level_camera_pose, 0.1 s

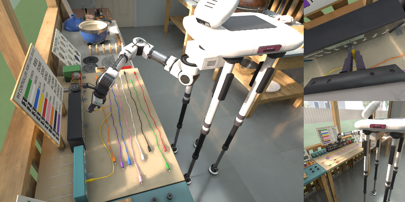R -306 785 778, -50 86 -8, -16 0 99, 11. Base. Camera 882, 4 67 74, 100 -5 0
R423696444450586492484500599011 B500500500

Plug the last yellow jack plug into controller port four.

R425699439452587486473500596000
